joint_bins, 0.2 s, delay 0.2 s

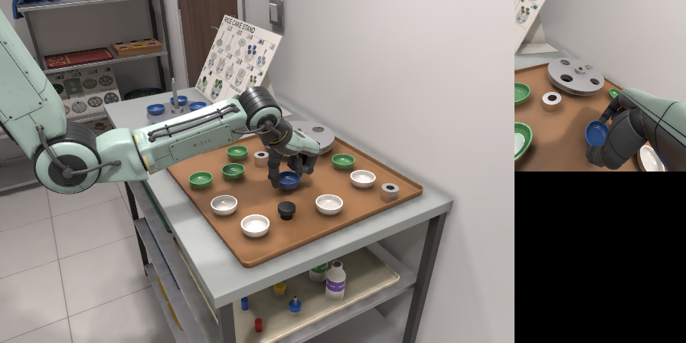R joints 26 10 90 19 -67 -15, 621 -157 36, 3 18 -98, 99 -16 0, 31, tips 20 21 149, 19 91 150, 8 53 78, -13 50 70. Torso joints 760. Base. Camera -34 -709 562, 61 61 -51, 69 -72 -3

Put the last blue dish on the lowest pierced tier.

117 125 146 120 117 144 37 128 128 128 128 128 128 128 128 128 128 129 127 128 128 128 128
